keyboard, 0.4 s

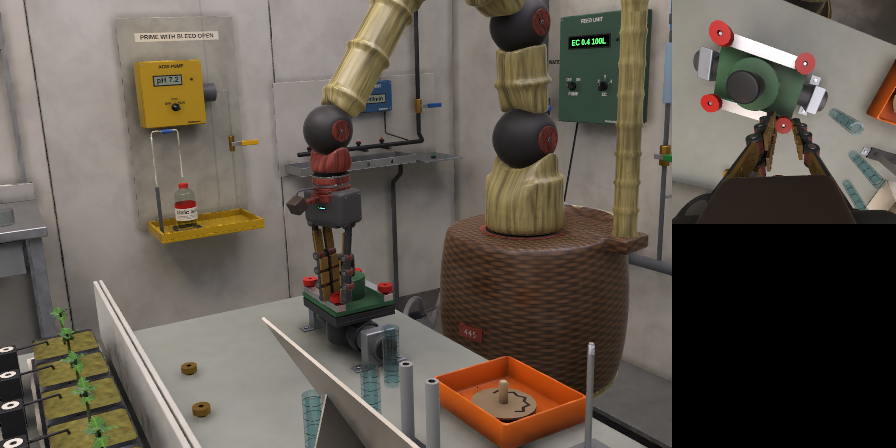R -17 379 1130, 1 100 1, 73 0 -68, 25. Camera 513, -1 23 97, 100 5 0

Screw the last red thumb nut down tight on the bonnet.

> z15
